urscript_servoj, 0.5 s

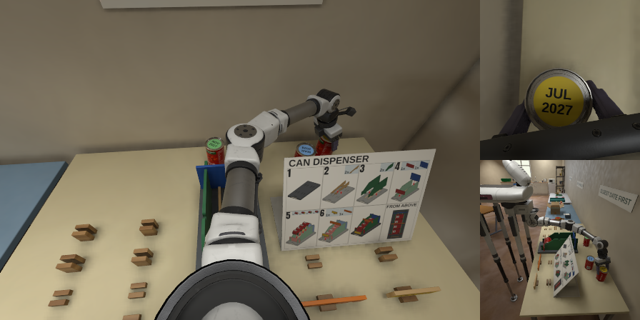R joints 2 85 91 58 87 66 17, 828 -426 83, 9 -37 -92, -97 -25 0, 75. Torso joints 660. Base. Head -5 48. Camera 248 -7 650, 67 -6 -74, -9 -100 0
servoj([0.0418, 1.4907, 1.5821, 1.0043, 1.5202, 1.1435, 0.2939])
rq_move(82)
set_torso([0.660])
set_base([0.000, 0.000, 0.0000])
set_head([-0.0890, 0.8376])

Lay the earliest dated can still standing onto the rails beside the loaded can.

servoj([0.0362, 1.5782, 1.5371, 1.0185, 1.4702, 1.2313, 0.2763])
rq_move(105)
set_base([0.000, 0.000, 0.0001])
set_head([-0.0902, 0.8377])
